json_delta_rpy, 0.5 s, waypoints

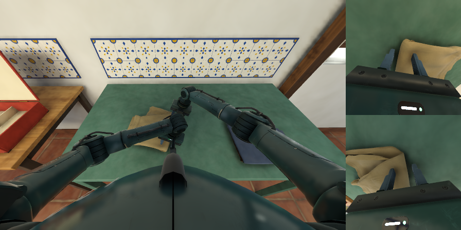R 585 -21 829, 7 26 -96, -24 -93 -27, 45. L 408 31 823, 9 24 -97, 23 94 26, 45. Base. Head 0 48. Camera 108 0 1382, 67 0 -74, 0 -100 0

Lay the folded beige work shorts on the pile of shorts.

{"right": {"position": {"x": -0.2, "y": 1.4, "z": -2.4}, "rotation": {"roll": 0.0, "pitch": -0.1, "yaw": 0.0}}, "left": {"position": {"x": 0.0, "y": -0.1, "z": -2.6}}, "base": {"forward": 0.0, "left": -0.3, "turn_left": 0.0}}
